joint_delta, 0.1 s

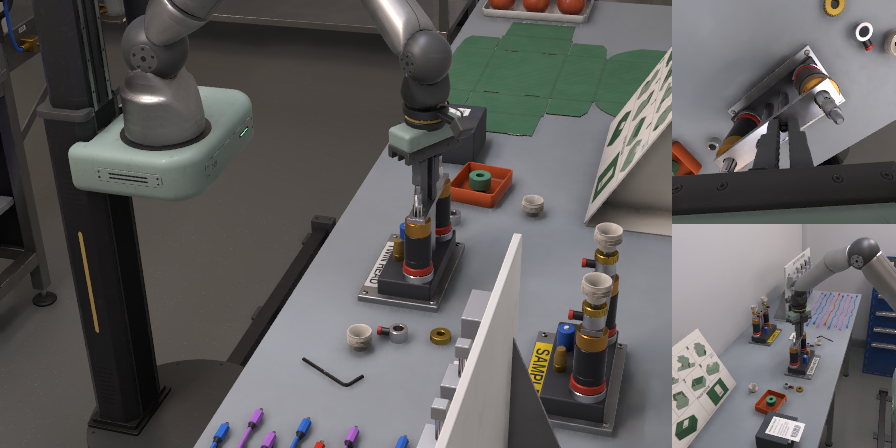R joints -4 38 -29 95 22 53 -1, 565 -158 165, 0 0 -100, -55 -84 0, 9. Torso joints 529. Base. Camera 940 -1644 999, -29 82 -50, 95 31 -4

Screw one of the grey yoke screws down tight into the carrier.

R452519428500557516754491 B500500500
